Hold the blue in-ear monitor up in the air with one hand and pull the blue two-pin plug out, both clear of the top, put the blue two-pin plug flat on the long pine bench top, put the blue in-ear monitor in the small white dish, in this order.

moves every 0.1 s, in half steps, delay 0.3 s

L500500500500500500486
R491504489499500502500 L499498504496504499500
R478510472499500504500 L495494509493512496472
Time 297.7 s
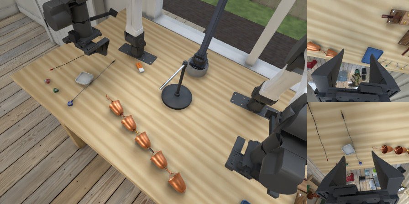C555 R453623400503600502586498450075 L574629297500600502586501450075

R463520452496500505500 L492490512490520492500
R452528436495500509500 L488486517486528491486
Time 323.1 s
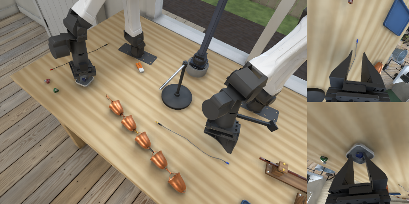C555 R432662394503598479586508550033 L574648311507594468460473412030

R508510507505500497500
R502492507503500499500
R499470508500502500500
R499446510
R496428511495500503500
R495412515
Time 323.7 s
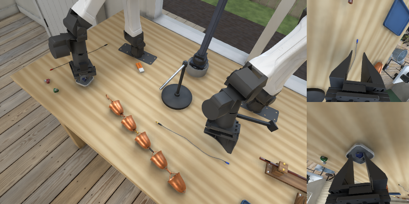C555 R432661395504598480587507549033 L574648311507594468460473412030

R501410522
R504424520497500501500
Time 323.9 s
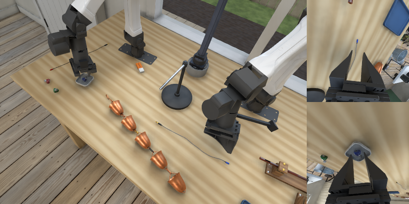C555 R433655397504598480587507549033 L574648311507594468460473412030

R505444516
R504468508
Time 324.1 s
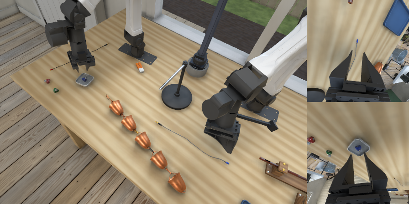C555 R432647399503598479587508549033 L574648311507594468460473412030

R501480503
hold
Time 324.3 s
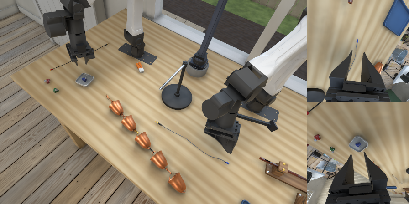C555 R433643400503598479587508549033 L574648311507594468460473412030

hold
hold
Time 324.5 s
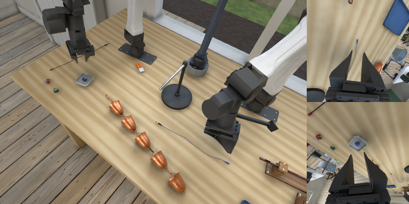C555 R433641401503598479587507549033 L574648311507594468460473412030

hold
hold
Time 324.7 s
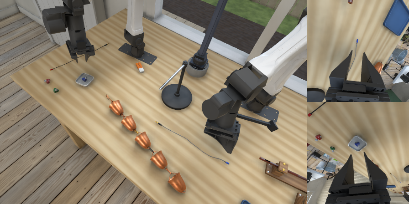C555 R433641401503598480587507549033 L574648311507594468460473412030

hold
hold
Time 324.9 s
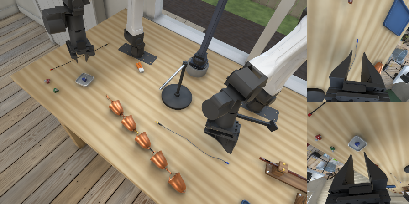C555 R433641401503598480587507549033 L574648311507594468460473412030

hold
hold
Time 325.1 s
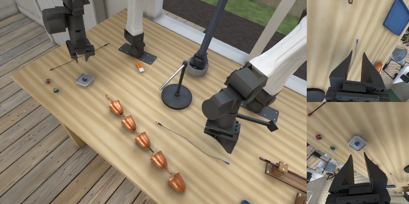C555 R433641401503598480587507549033 L574648311507594468460473412030

hold
hold
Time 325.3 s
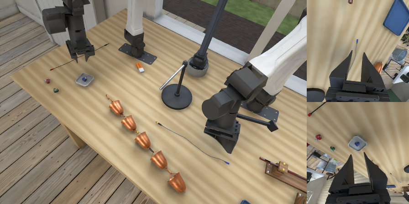C555 R433641401503598480587507549033 L574648311507594468460473412030

done
